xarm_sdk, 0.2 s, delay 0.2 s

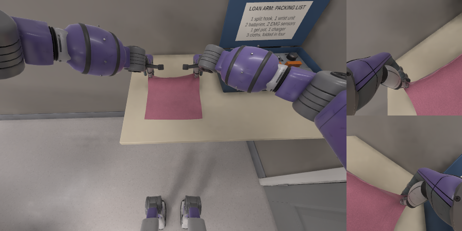R 651 -109 832, 14 0 -99, 99 0 14, 0, tips 11 39 125, 18 49 125, 3 48 125, -13 47 122. L 651 108 832, 14 0 -99, -99 0 -14, 0, tips 13 -41 125, 22 -48 125, 5 -51 127, -13 -47 122. Base. Head 0 60. Camera 158 0 1285, 50 0 -87, 0 -100 0
right.set_servo_cartesian([650.9, -109.1, 832.3, 172.2, -0.1, 89.8])
right.set_gripper_position(0)
right.move_thumb(11.3, 38.6, 124.5)
right.move_index(17.7, 49.4, 125.1)
right.move_middle(3.4, 47.7, 124.5)
right.move_ring(-12.8, 47.3, 121.8)
left.set_servo_cartesian([651.2, 108.3, 832.2, -172.1, -0.1, -89.8])
left.set_gripper_position(0)
left.move_thumb(12.8, -41.3, 125.2)
left.move_index(22.4, -48.5, 125.1)
left.move_middle(4.6, -50.9, 126.5)
left.move_ring(-12.7, -46.9, 121.7)
base.move(0.0, 0.0, 0.0)
head.move(-0.1, 60.1)

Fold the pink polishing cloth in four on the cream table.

right.set_servo_cartesian([645.1, -109.7, 836.6, 172.2, -0.1, 89.8])
right.move_thumb(16.9, 58.5, 117.5)
right.move_index(19.4, 37.0, 120.2)
right.move_middle(4.1, 43.7, 122.6)
right.move_ring(-12.8, 48.0, 121.8)
left.set_servo_cartesian([644.3, 108.9, 837.4, -172.0, -0.1, -89.8])
left.move_thumb(16.9, -62.7, 117.2)
left.move_index(19.8, -37.3, 120.7)
left.move_middle(4.9, -43.0, 122.7)
left.move_ring(-12.6, -47.6, 121.6)
base.move(0.4, 0.0, 0.0)
